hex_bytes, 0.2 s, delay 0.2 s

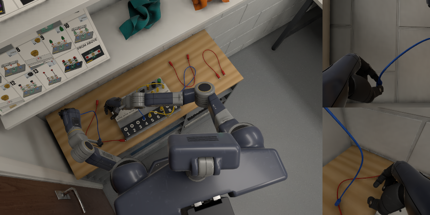R -260 1298 400, -35 84 -42, -72 5 70, 12, tips 15 28 124, 15 66 125, 6 44 75, -10 40 66, -22 39 59. L -417 1102 338, -74 59 31, -18 28 -94, 0, tips 15 -37 124, 16 -60 126, 7 -45 63, -10 -43 56, -22 -42 51. Base. Camera 1444, 1 95 32, 100 -1 0

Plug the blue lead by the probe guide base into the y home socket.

77C80D94D7FE846834E088008008008008008008008008008008008008008008007917D079D800800800FFA7F285C8277EE7AA82A800800800800800800800800800800800800
